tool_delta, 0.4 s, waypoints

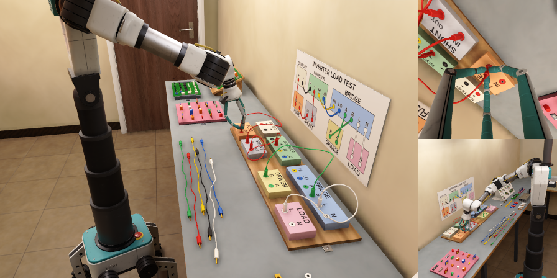R 137 637 1304, 27 96 -2, -43 14 89, 6, tips 0 -9 197, 8 5 196, -9 4 198. Base. Camera 703, -1 47 88, 100 2 0

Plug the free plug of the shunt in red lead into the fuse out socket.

R506503521500500500531t499528488i470482484m535478480
